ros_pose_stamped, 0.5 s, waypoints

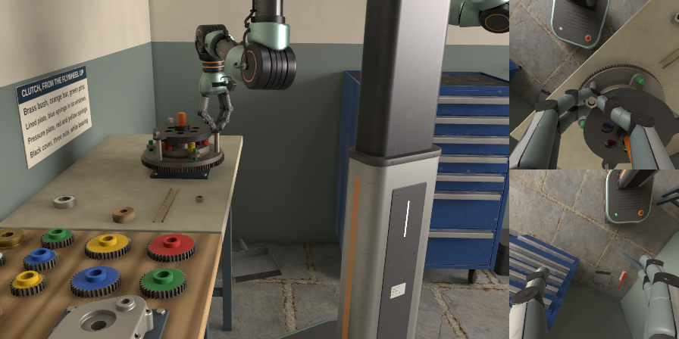R 301 -338 227, 0 0 -100, 0 100 0, 126, tips 0 -75 146, 12 74 147, -12 74 147. L 327 248 138, 0 -3 -100, -25 97 -3, 5, tips 0 11 144, 12 -11 145, -12 -11 145. Base. Camera -878 785 455, 83 -46 -32, -48 -88 1
right_pose: {position: {x: 0.3008, y: -0.3381, z: 0.2272}, orientation: {x: 0.000, y: 1.000, z: -0.001, w: 0.001}}
right_gripper: {position: 0.1261}
right_thumb: {thumb_x: 0.0000, thumb_y: -0.0749, thumb_z: 0.1456}
right_index: {index_x: 0.0115, index_y: 0.0737, index_z: 0.1467}
right_middle: {middle_x: -0.0115, middle_y: 0.0737, middle_z: 0.1467}
left_pose: {position: {x: 0.3272, y: 0.2481, z: 0.1377}, orientation: {x: -0.126, y: 0.992, z: -0.013, w: 0.001}}
left_gripper: {position: 0.0049}
left_thumb: {thumb_x: 0.0000, thumb_y: 0.0110, thumb_z: 0.1442}
left_index: {index_x: 0.0115, index_y: -0.0111, index_z: 0.1455}
left_middle: {middle_x: -0.0115, middle_y: -0.0110, middle_z: 0.1454}
base: {forward: 0.0000, left: 0.0000, turn_left: 0.000}

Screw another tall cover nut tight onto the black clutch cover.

right_pose: {position: {x: 0.3007, y: -0.3384, z: 0.2271}, orientation: {x: 0.000, y: 1.000, z: -0.001, w: 0.001}}
right_index: {index_x: 0.0115, index_y: 0.0736, index_z: 0.1468}
right_middle: {middle_x: -0.0115, middle_y: 0.0736, middle_z: 0.1468}
left_pose: {position: {x: 0.3306, y: 0.2462, z: 0.1379}, orientation: {x: 0.425, y: 0.905, z: -0.012, w: -0.007}}
left_gripper: {position: 0.0000}
left_thumb: {thumb_x: 0.0000, thumb_y: -0.0061, thumb_z: 0.1357}
left_index: {index_x: 0.0115, index_y: 0.0019, index_z: 0.1400}
left_middle: {middle_x: -0.0115, middle_y: 0.0005, middle_z: 0.1405}
base: {forward: 0.0000, left: -0.0001, turn_left: 0.000}
